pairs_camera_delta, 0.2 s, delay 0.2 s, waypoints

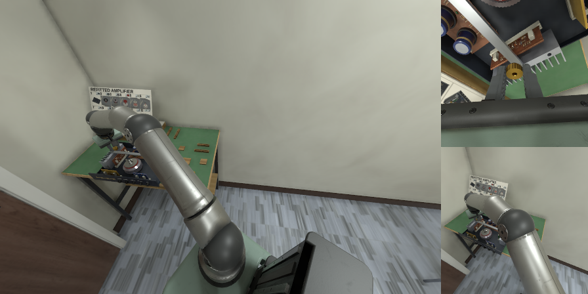R -577 4 802, -26 53 80, -61 56 -57, 23. Camera 688, 0 -71 -70

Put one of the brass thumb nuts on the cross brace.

position x=-34 y=-8 z=+8 rotation rx=+0.3 ry=-0.9 rz=+0.3 grip=-22
